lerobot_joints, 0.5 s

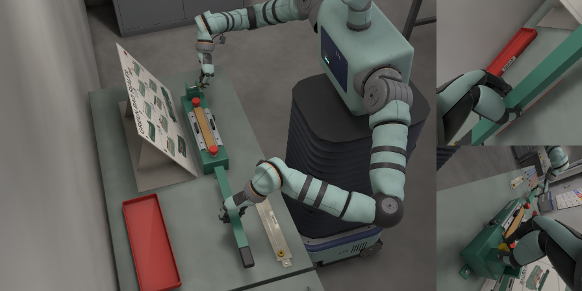R joints 36 49 -13 114 106 -95 -24, 483 -195 112, 34 -1 -94, 0 100 -1, 4, tips 13 27 104, 13 49 105, 6 38 53. L joints 34 67 -25 112 70 -81 66, 528 319 76, 1 -1 -100, -100 1 -1, 22, tips 12 -23 104, 19 -57 106, 4 -58 106. Torso joints 214. Base. Camera 743 1012 1245, -16 -62 -76, -96 28 -3
{"right_j1.pos": 35.9, "right_j2.pos": 49.2, "right_j3.pos": -13.0, "right_j4.pos": 114.2, "right_j5.pos": 106.0, "right_j6.pos": -95.2, "right_j7.pos": -24.0, "right_grip.pos": 5, "right_thumb_x.pos": 13.0, "right_thumb_y.pos": 26.8, "right_thumb_z.pos": 104.1, "right_index_x.pos": 13.4, "right_index_y.pos": 49.5, "right_index_z.pos": 105.2, "right_middle_x.pos": 5.6, "right_middle_y.pos": 37.7, "right_middle_z.pos": 53.0, "left_j1.pos": 34.2, "left_j2.pos": 66.7, "left_j3.pos": -24.9, "left_j4.pos": 111.9, "left_j5.pos": 69.9, "left_j6.pos": -80.9, "left_j7.pos": 66.3, "left_grip.pos": 27, "left_thumb_x.pos": 12.2, "left_thumb_y.pos": -23.0, "left_thumb_z.pos": 104.2, "left_index_x.pos": 18.7, "left_index_y.pos": -57.2, "left_index_z.pos": 105.5, "left_middle_x.pos": 3.9, "left_middle_y.pos": -58.0, "left_middle_z.pos": 105.5, "t1.pos": 214.0, "forward.pos": 0.0, "left.pos": 0.0, "turn_left.pos": 0.0}

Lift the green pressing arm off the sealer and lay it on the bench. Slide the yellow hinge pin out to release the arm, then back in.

{"right_j1.pos": 35.8, "right_j2.pos": 49.3, "right_j3.pos": -13.0, "right_j4.pos": 114.3, "right_j5.pos": 106.0, "right_j6.pos": -95.2, "right_j7.pos": -24.0, "right_grip.pos": 0, "right_thumb_x.pos": 14.8, "right_thumb_y.pos": 43.7, "right_thumb_z.pos": 98.1, "right_index_x.pos": 16.2, "right_index_y.pos": 32.5, "right_index_z.pos": 98.2, "right_middle_x.pos": 5.6, "right_middle_y.pos": 37.7, "right_middle_z.pos": 52.9, "left_j1.pos": 31.1, "left_j2.pos": 64.0, "left_j3.pos": -26.1, "left_j4.pos": 109.4, "left_j5.pos": 64.0, "left_j6.pos": -76.2, "left_j7.pos": 63.9, "left_grip.pos": 9, "left_thumb_x.pos": 15.4, "left_thumb_y.pos": -50.9, "left_thumb_z.pos": 92.5, "left_index_x.pos": 17.3, "left_index_y.pos": -40.6, "left_index_z.pos": 100.4, "left_middle_x.pos": 3.7, "left_middle_y.pos": -47.0, "left_middle_z.pos": 101.6, "t1.pos": 214.1, "forward.pos": -0.1, "left.pos": 0.1, "turn_left.pos": 0.0}
